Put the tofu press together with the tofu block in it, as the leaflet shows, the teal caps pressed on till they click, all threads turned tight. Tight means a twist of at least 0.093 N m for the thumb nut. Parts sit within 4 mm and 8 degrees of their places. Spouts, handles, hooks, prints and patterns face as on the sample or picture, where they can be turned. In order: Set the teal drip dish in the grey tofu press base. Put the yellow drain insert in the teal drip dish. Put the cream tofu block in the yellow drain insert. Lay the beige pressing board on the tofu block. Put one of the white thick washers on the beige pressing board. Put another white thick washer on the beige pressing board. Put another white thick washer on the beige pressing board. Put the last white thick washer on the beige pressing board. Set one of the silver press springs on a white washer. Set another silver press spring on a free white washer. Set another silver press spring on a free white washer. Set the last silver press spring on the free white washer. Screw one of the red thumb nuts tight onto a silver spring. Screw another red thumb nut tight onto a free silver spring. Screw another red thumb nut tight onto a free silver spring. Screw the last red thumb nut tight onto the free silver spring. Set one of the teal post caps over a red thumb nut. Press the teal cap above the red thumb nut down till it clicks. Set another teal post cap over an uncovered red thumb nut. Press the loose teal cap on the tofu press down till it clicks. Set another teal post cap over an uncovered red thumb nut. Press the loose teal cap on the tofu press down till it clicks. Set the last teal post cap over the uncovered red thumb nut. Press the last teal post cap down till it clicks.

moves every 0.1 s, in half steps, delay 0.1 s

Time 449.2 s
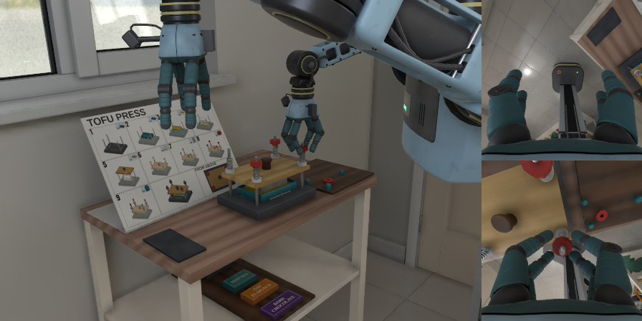C518 R539589537500600500588500547024t519480631i519521631m481519631r481480631e611512556 L478539423500600500511500599112t519566631i519434631m481434631r481566631e519496359

R502488498
R502478498
R504458501502496500500
R512442504502488500500
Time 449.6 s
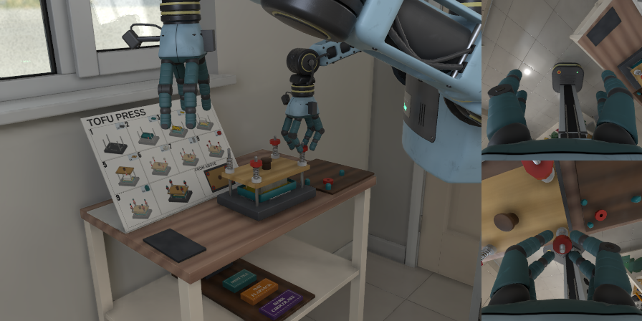C518 R539587537500600500588500547023t519480631i519520631m481519631r481481631e611512556 L478539423500600500511500599112t519566631i519434631m481434631r481566631e519496359

R531442521500476500500e545482480
R555454538500466500500
R575474553500458500500
R582492561500454500500
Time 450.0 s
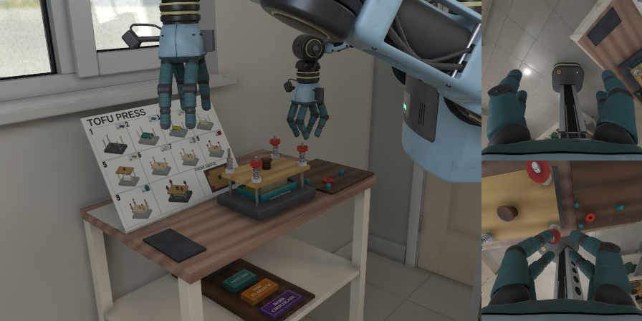C518 R544579541500600500581500559023t519480631i519519631m481519631r481481631e617509553 L478539423500600500511500599112t519566631i519434631m481434631r481566631e519496359

R573524553500452500500
R556554543500452498500
R540582530500452498500
R531596521500452498500
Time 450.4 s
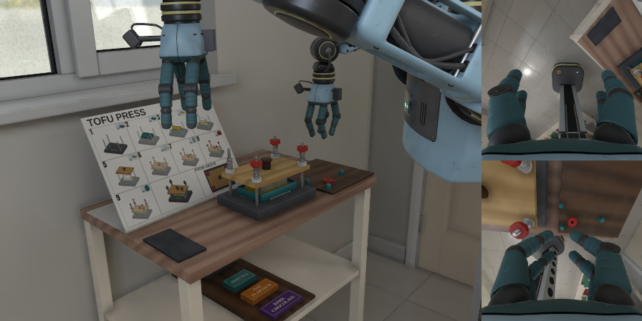C518 R556583550500600500563501578023t519480631i519519631m481519631r481481631e628504545 L478539423500600500511500599112t519566631i519434631m481434631r481566631e519496359

R526602516502452500500
R522602513502454500500e477518521
R521592511502458502500
R517580509502464500500
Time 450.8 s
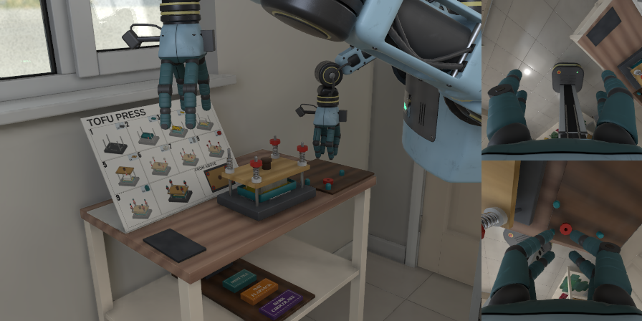C518 R559600553500600500540500592023t519480631i519519631m481519631r481481631e625505547 L478539423500600500511500599112t519566631i519434631m481434631r481566631e519496359

R513558506500474500500
R508538503500482500500
R504520501
hold
